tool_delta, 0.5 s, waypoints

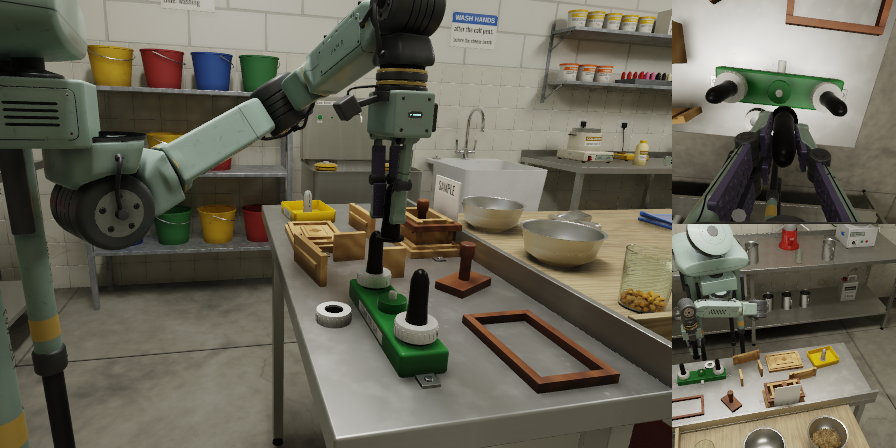R 79 127 570, 0 100 -1, 33 -1 -94, 21. Base. Camera 1193, 1 26 97, 100 -4 0

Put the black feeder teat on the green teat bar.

R513491568501501500499
